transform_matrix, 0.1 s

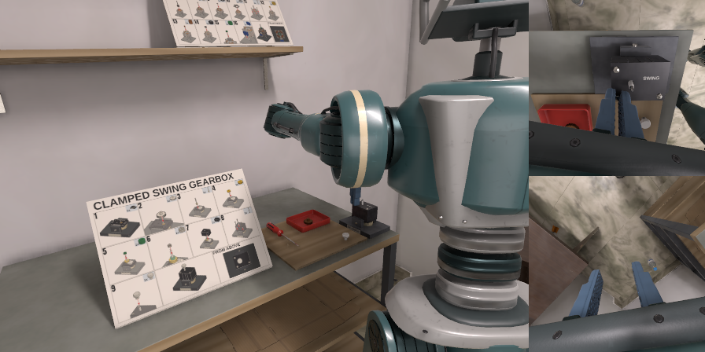R 390 -228 180, -1 0 -100, -2 100 0, 40. L 484 105 97, 1 0 -100, -94 -35 -1, 6. Base. Camera -549 346 530, 95 6 -30, 5 -100 -6
right matrix: -1.000 -0.017 -0.006 0.390 -0.017 1.000 0.003 -0.228 0.006 0.003 -1.000 0.180; gripper: 0.040
left matrix: 0.348 -0.938 0.006 0.484 -0.938 -0.348 0.002 0.105 0.000 -0.007 -1.000 0.097; gripper: 0.006
base: 0.000 0.000 0.000

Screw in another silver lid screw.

right matrix: -1.000 -0.016 -0.006 0.390 -0.016 1.000 0.003 -0.228 0.006 0.003 -1.000 0.179
left matrix: -0.151 -0.989 0.007 0.484 -0.989 0.151 -0.001 0.104 0.000 -0.007 -1.000 0.097; gripper: 0.007
